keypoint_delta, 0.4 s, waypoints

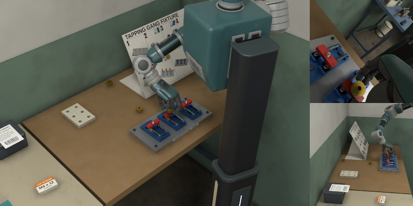R 55 1076 1316, 4 100 -3, 90 -5 -43, 35, tips 15 22 124, 24 72 125, 6 71 125, -10 40 66, -22 39 59. Base. Camera 1159, 0 62 78, 100 0 0

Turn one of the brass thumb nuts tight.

R500500493508500474495501547t500504500i500496500m500493500r500500499l500500500 B500500500
